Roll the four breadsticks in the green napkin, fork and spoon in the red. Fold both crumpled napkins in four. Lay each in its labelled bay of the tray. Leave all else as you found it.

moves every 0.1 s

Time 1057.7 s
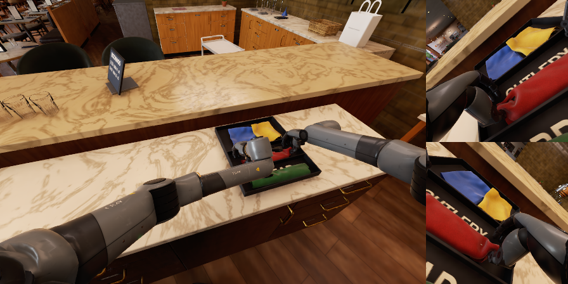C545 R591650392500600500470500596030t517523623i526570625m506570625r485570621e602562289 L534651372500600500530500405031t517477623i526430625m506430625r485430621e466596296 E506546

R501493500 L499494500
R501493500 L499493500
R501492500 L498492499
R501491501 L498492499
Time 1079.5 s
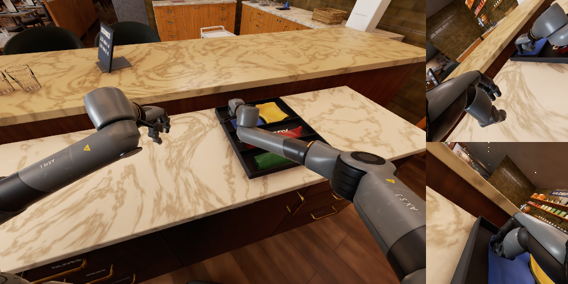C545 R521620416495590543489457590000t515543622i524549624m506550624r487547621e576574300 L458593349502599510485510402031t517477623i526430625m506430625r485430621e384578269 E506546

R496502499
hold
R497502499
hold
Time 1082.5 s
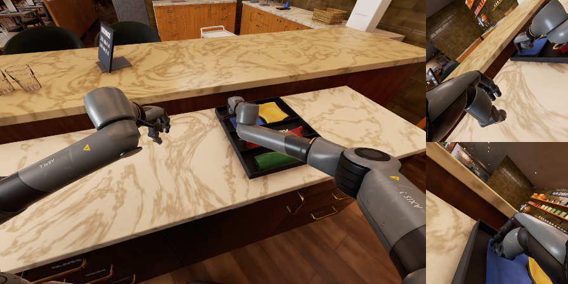C545 R520617416495590543489457590000t515542623i524549624m506549624r487547621e577572300 L458593349502599510485510402031t517477623i526430625m506430625r485430621e384578268 E506546

R505489502t503509497i500494498m500498499r500504500e505493500
R507490502t502504499i500499499m500500499e505494500
R509489503501501500500t501499500i500502500m500502500e505494500
R511488505
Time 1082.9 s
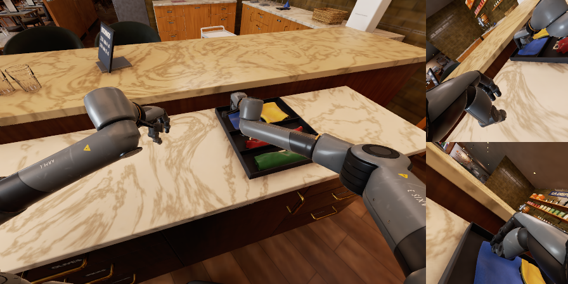C545 R524612417495590543490456589000t515540623i524550625m506551624r487551621e579569300 L458593349502599510485510402031t517477623i526430625m506430625r485430621e384578268 E506546

R514488506501501500500
R516490507501502500500t501502499i500501500
R517492507502502501500m500499500
R518494508502502500500i500502500
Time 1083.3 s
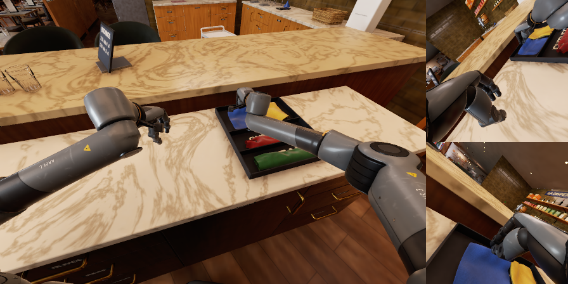C545 R531608420496589545492454589000t515539623i524549624m506551624r487551621e581568300 L458593349502599510485510402031t517477623i526430625m506430625r485430621e384578268 E506546

R518497508501502500500i500502500
R518498509501502500500
R520499510502502500500
R522500510502503500500
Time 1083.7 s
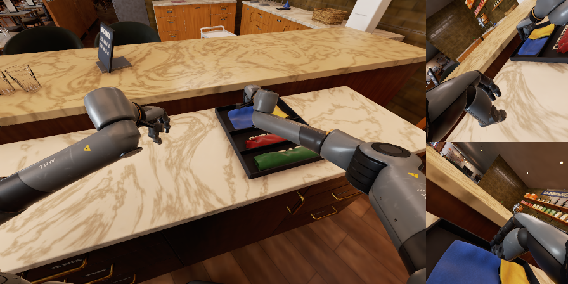C545 R539607424498588547495453588000t515539623i524549624m506551624r487551621e582568300 L458593349502599510485510402031t517477623i526430625m506430625r485430621e384578268 E506546

R522499510502503500500
R520499510i500503500
R518500510501501500500t501502499i500503500
R515500508501501500500i500503500
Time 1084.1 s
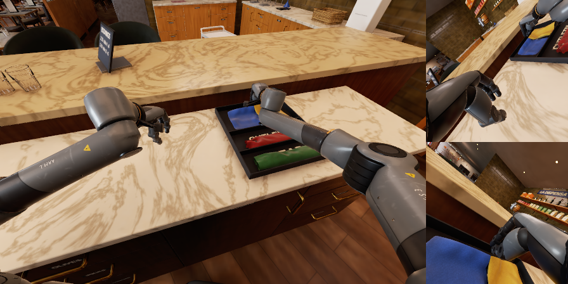C545 R547607429499587549498451587000t515539623i524549624m506551624r487551621e581568300 L458593349502599510485510402031t517477623i526430625m506430625r485430621e384578268 E506546

R511501506501501500500i500503500
R507502505i500503500
R505505504i500503500
R504506503i500503500
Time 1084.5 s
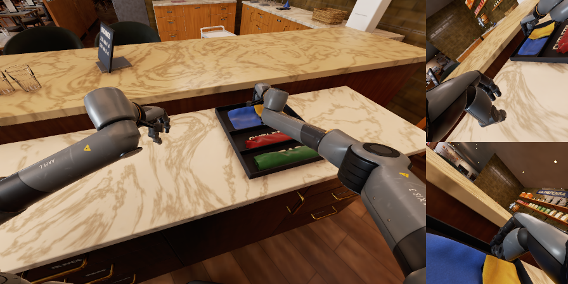C545 R550608431499587549498451587000t515539623i524549624m506551624r487551621e579569301 L458593349502599510485510402031t517477623i526430625m506430625r485430621e384578268 E506546

R502506502i500503500
R501504501i500503500
R501502500i500503500
Ri500503500
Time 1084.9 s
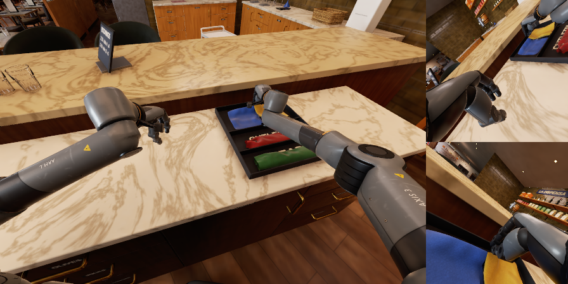C545 R551610431499587549498451587000t515539623i524549624m506551624r487551621e577570301 L458593349502599510485510402031t517477623i526430625m506430625r485430621e384578268 E506546

Ri500503500
Ri500503500
R500500500i500503500
R500501500i500503500
R500503500i500503500
R500505501i500503500
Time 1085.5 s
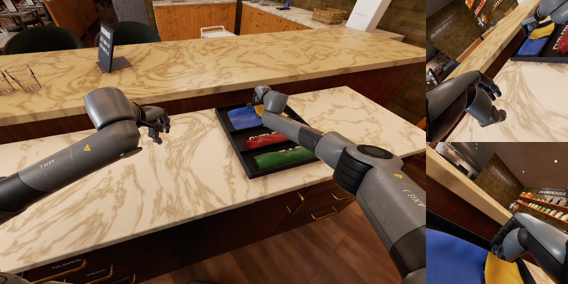C545 R551611432499587549498451587000t515539623i524549624m506551624r487551621e577570301 L458593349502599510485510402031t517477623i526430625m506430625r485430621e384578268 E506546

R501506501i500503500
R501507501i500503500
R501507501t501506498i500498499m500496499r500496500
R500507501t502513495i499494497m500494498
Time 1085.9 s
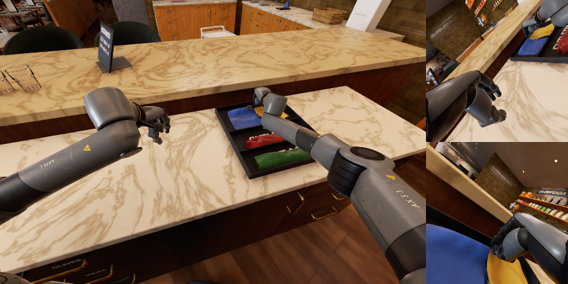C545 R551614432499587549498451587000t515539622i524548624m506549624r487549621e574572301 L458593349502599510485510402031t517477623i526430625m506430625r485430621e384578268 E506546

R500506501t503519493i499490496m500493497
R499506501t504519493i499491496
R500506501
R499505501
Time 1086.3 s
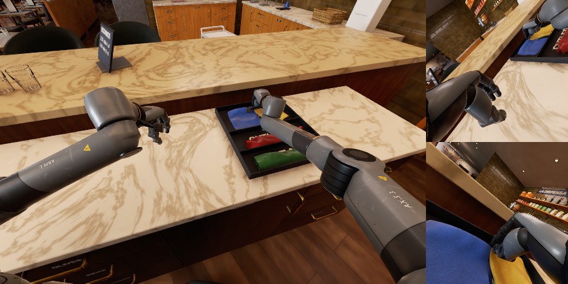C545 R551617433499587549498451587000t514542622i524548624m506549625r487547621e571574301 L458593349502599510485510402031t517477623i526430625m506430625r485430621e384578268 E506546

R500504502
R500504502t504517494
R499504501i499489495
R500503501t505518494
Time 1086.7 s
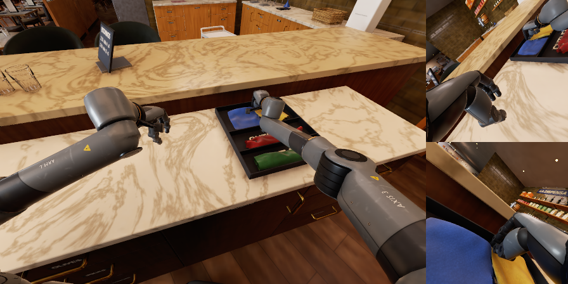C545 R551619433499587549498451587000t514542622i524548624m506550625r487547621e568574302 L458593349502599510485510402031t517477623i526430625m506430625r485430621e384578268 E506546

hold
R499500500
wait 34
R500500500
hold
R500501500
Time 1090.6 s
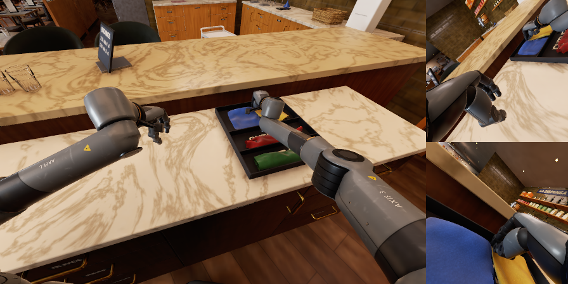C545 R551619433499587549498451587000t515542623i524549624m506550625r487547621e567575302 L458593349502599510485510402031t517477623i526430625m506430625r485430621e384578268 E506546

hold
R500501500
R500501500
R500501500
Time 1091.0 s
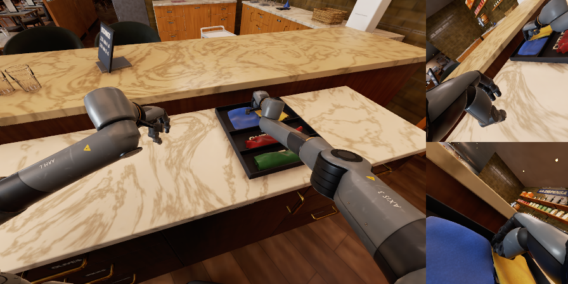C545 R551619434499587549498451587000t515542623i524549624m506550625r487547621e566575302 L458593349502599510485510402031t517477623i526430625m506430625r485430621e384578268 E506546

R500501500
hold
R500501500
hold
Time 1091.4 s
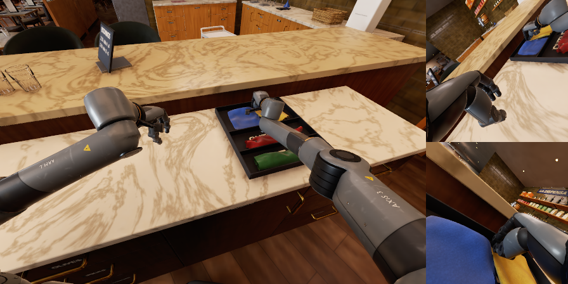C545 R551620434499587549498451587000t515542623i524549624m506550625r487547621e566575302 L458593349502599510485510402031t517477623i526430625m506430625r485430621e384578268 E506546

hold
hold
hold
R500499499
hold
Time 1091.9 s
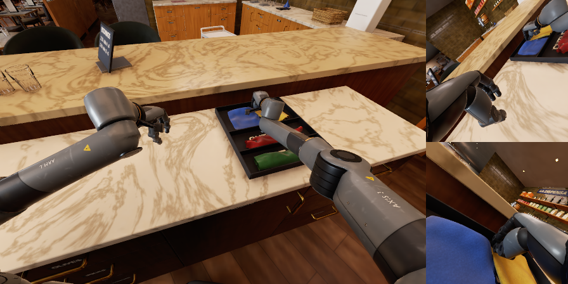C545 R551620433499587549498451587000t515542623i524549624m506550625r487547621e566575302 L458593349502599510485510402031t517477623i526430625m506430625r485430621e384578268 E506546

R500497500
R500495500
R500493499
R501493499
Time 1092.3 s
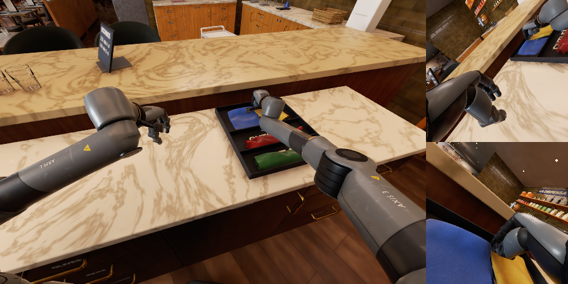C545 R551618433499587549498451587000t515542623i524549624m506550625r487547621e568574302 L458593349502599510485510402031t517477623i526430625m506430625r485430621e384578268 E506546

R501491499e512492501
R501489498
R501486495498500500500
R500484492497500500500
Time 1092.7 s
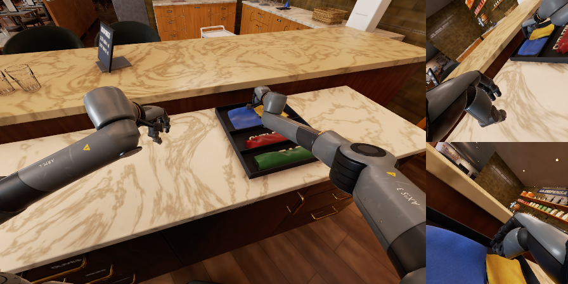C545 R551612432499588548498452588000t515542623i524549624m506550625r487547621e575570302 L458593349502600510485510402031t517477623i526430625m506430625r485430621e384578268 E506546

R500482490496499500500
R500483488495499500500t503507497i500497498m500498498r500504500
R500486487495499500500t502502499i500501499m500500499
R499489487495499500500t502499500i500502500m500501500
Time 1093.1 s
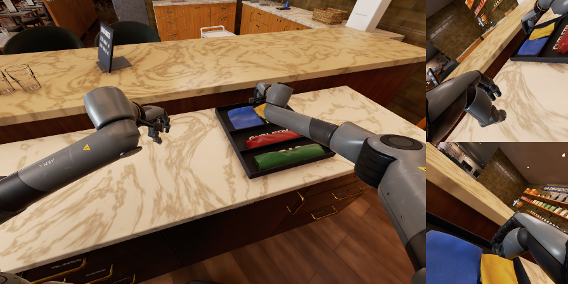C545 R551605427498590543497457590000t515542623i524551624m506552625r487550621e584563301 L458593349502599510485510402031t517477623i526430625m506430625r485430621e384578269 E506546

R499491486495500500500t502500500i500499500
R499492486495500500500t501501499i500499500m500499499
R499493486495499500500
R499494485495499499500
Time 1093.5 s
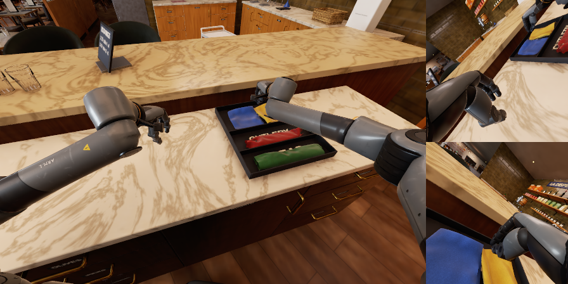C545 R550602420498593536496464593000t515541622i524551625m506552624r487551621e590558299 L458593349502599510485510402031t517477623i526430625m506430625r485430621e384578269 E506546

R499495485495499499500
R499496487495499500500m500499500
R499497490496500500500e505489498
R499499492497500500500m500498500
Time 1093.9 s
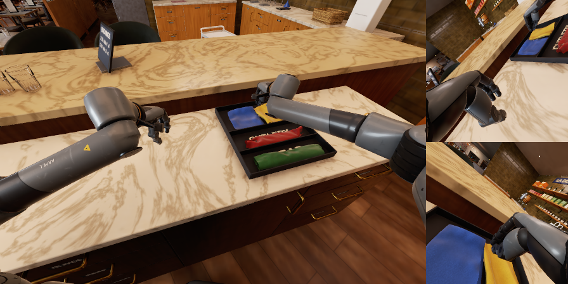C545 R550601415499595531495469595000t515541622i524551625m506551625r487551621e593554297 L458593349502599510485510402031t517477623i526430625m506430625r485430621e384578268 E506546

R499500495498500500500t501502500m500498499
hold
hold
hold
R501497498t501498501i500503501m500503501r500504501 Lt500505500i501494500m500495500r499494500
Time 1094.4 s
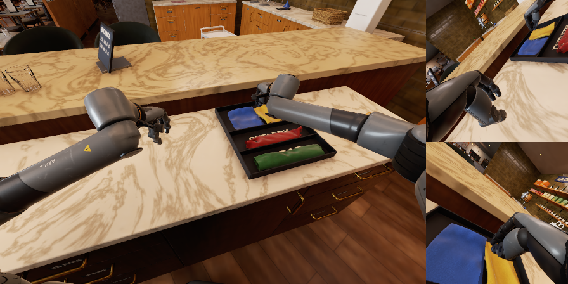C545 R550602414499596529495471596000t515541623i524551625m506551625r487551621e594553297 L458593349502599510485510402031t517477623i526430625m506430625r485430621e384578268 E506546

R503494494499500500500t501481503i502518503m500519503r498520503 Lt500511500i501489500m500489500r499489500
R505491490498500500500t499464501i503534502m500537501r497532502 L500499500t500516500i501484500m500484500r499488500
R507489487498500500500t500461500i503534500m500538499r497533499 Lt500518500i502483500m500483500r499485500
R508487484497501500500t501474498i502521498r498521498 L499499499t500515500i501486500m500486500r499485500
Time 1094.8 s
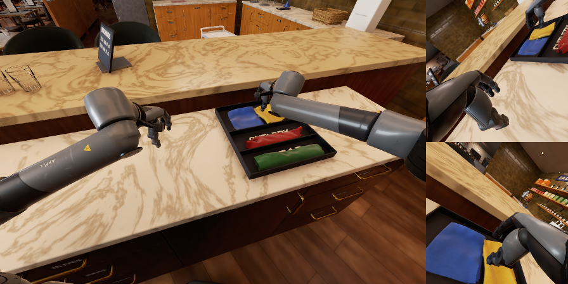C545 R552598410499596527495473596055t515511625i527581627m506584627r484581624e598551294 L458593349502599510485510402062t517492624i527414625m506414625r484416621e384578268 E506546

R508486483497501500500i501514497m500512498r499511498 L499498499
R508486482497501500500m500504499r499508498
R508487482497500500500 L499499500
R508488482496500500500 L499499500
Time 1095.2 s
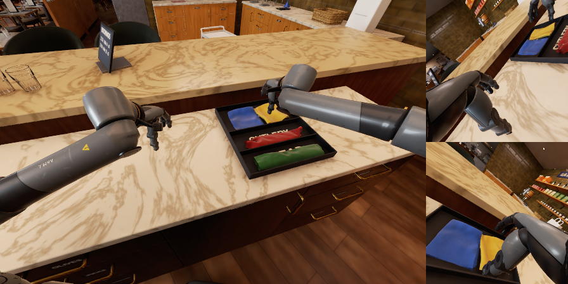C545 R555593402499597524496476597080t517499623i528595625m506595625r483594621e604546290 L457593349502599510485510402079t517501624i528406625m506406625r483406621e384578268 E506546

R509489482496501500500r500501500 L499499500500500501500
R509489481497501500500
R509489481497501500500 L500499500
R510490481497501500500e510488487 L500498499
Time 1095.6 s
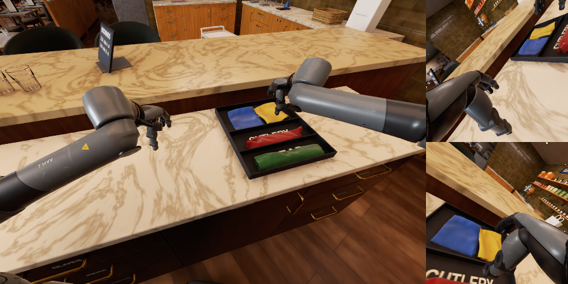C545 R559588394499598519498481598080t517499623i528595624m506595625r483595621e609542284 L457592349501600510485510402079t517501624i528406625m506406625r483406621e384577268 E506546

R510491481497501500500e509487487 L499498499
R510491481497501500500
R510491480497501500500 L499499500
R510492480497501500500
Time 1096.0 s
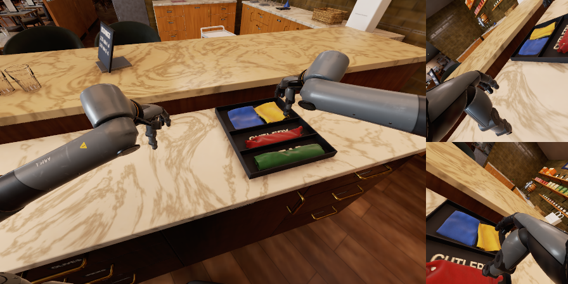C545 R564584386500599515499485599080t517499623i528595624m506595625r483595621e614537277 L457591349501600510485510402079t517501624i528406625m506406625r483406621e383577268 E506546

R510492480497501500500 L499499499
R510492479497501500500
R510492479497501500500 L499499499
R511493479497501500500
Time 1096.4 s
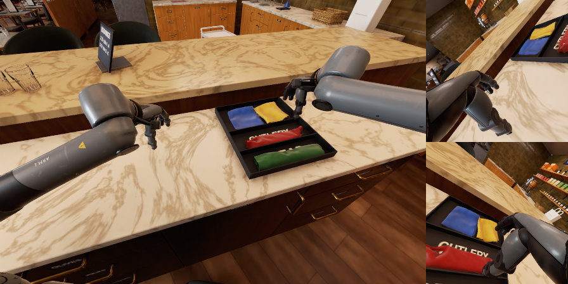C545 R568580376500599512501488599080t517499623i528595624m506595625r483595621e618534270 L456591348501600510485510402079t517501624i528406625m506406625r483406621e383577268 E506546

R511493479497502500500 L499499500
R511494478497502500500 L499499500
R511494478497501500500 L499499500
R511495479497501500500
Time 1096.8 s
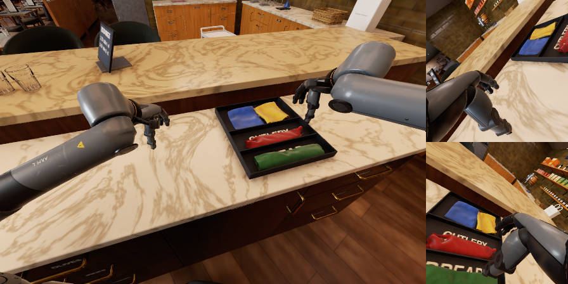C545 R573578367500600508503492600080t517499623i528595624m506595625r483595621e622531261 L456591348501600510485510402079t517501624i528406625m506406625r483406621e383577268 E506546

R510495481497501500500 L499499499
R508497486498501500500
R505498490498501500500
R503499495
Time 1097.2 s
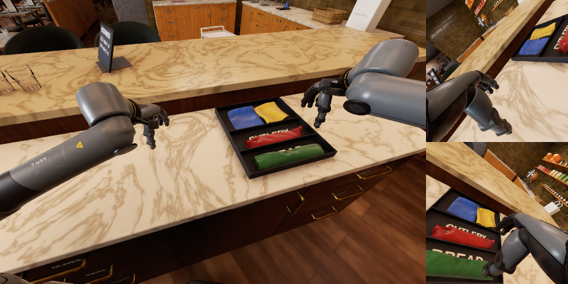C545 R577576360500600505505495600080t517499623i528595624m506595625r483595621e623529255 L456590348501600510485510402079t517501624i528406625m506406625r483406621e383576268 E506546

hold
R500500500
hold
L500499500
hold
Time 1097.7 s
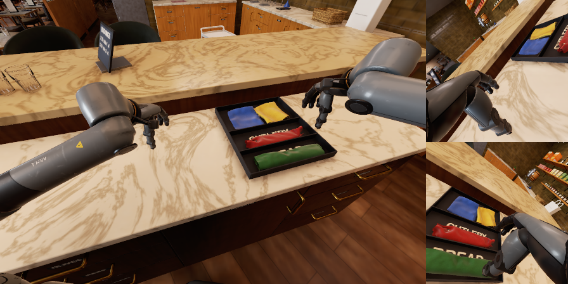C545 R577576360500600504505496600080t517499623i528595624m506595625r483595621e623529255 L456590348501600510485510402079t517501624i528406625m506406625r483406621e383576268 E506546

hold
hold
hold
hold
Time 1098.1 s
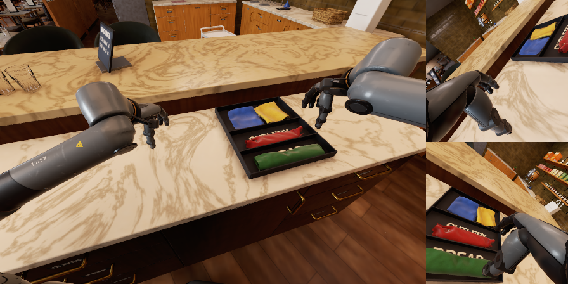C545 R577576360500600504505496600080t517499623i528595624m506595625r483595621e623529255 L456590348501600510485510402079t517501624i528406625m506406625r483406621e383576268 E506546

hold
hold
hold
hold
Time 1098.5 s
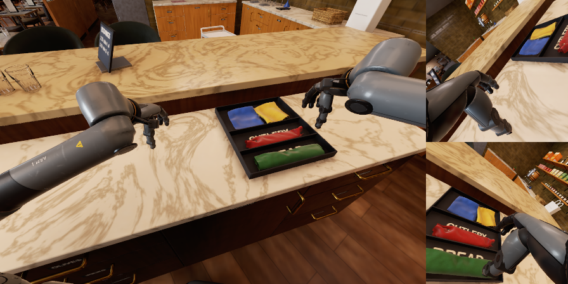C545 R577576360500600504505496600080t517499623i528595624m506595625r483595621e623529255 L456590348501600510485510402079t517501624i528406625m506406625r483406621e383576268 E506546

done
